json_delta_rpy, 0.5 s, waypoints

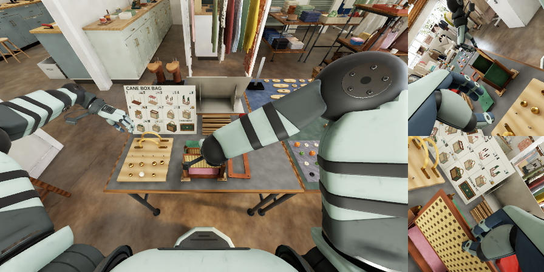R 427 2 195, 4 1 -100, 98 17 4, 0, tips 13 30 104, 18 44 106, 3 42 104, -10 39 103. L 518 330 250, -2 -17 -98, 14 98 -17, 30, tips 12 -18 105, 20 -60 105, 5 -61 106, -8 -34 56. Base. Head 0 50. Camera 131 2 679, 64 0 -77, 0 -100 0

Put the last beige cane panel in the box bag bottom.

{"right": {"position": {"x": 0.2, "y": 0.3, "z": -51.1}, "rotation": {"roll": 0.2, "pitch": 0.0, "yaw": -0.2}, "thumb": {"thumb_x": -1.1, "thumb_y": 12.7, "thumb_z": -4.0}, "index": {"index_x": -1.1, "index_y": -5.7, "index_z": -1.7}, "middle": {"middle_x": 0.1, "middle_y": -0.5, "middle_z": 0.2}, "ring": {"ring_x": 0.8, "ring_y": -3.5, "ring_z": -1.8}}, "left": {"position": {"x": -0.3, "y": -0.1, "z": 0.2}, "rotation": {"roll": 0.1, "pitch": 0.3, "yaw": -0.1}, "thumb": {"thumb_x": 0.1, "thumb_y": 0.1, "thumb_z": 0.0}, "index": {"index_x": 0.0, "index_y": 0.3, "index_z": 0.0}, "middle": {"middle_x": 0.0, "middle_y": -0.1, "middle_z": 0.0}, "ring": {"ring_x": 0.0, "ring_y": 0.0, "ring_z": 0.1}}, "base": {"forward": -0.4, "left": -0.1, "turn_left": 0.0}, "head": {"pan": 0.1, "tilt": 0.0}}
